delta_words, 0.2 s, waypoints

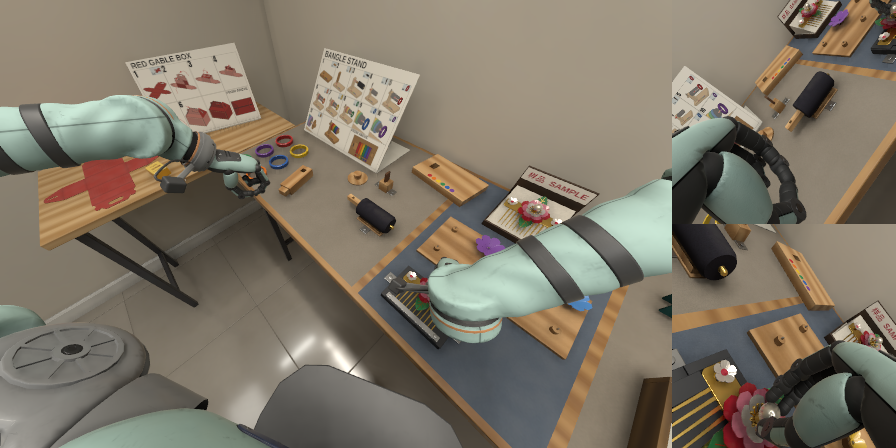R 179 455 183, -1 100 0, 54 0 84, 12, tips 13 27 105, 20 52 105, 5 51 106. L -188 323 338, 0 100 0, -86 0 -51, 0, tips 15 -33 90, 17 -42 91, 6 -37 57. Base. Camera 1315, -5 79 62, 100 6 0

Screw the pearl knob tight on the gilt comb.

R right 0 cw 3 close 12t500504499i500499500m500498499 L right 0t501498500i500502498m500500500 B500500500
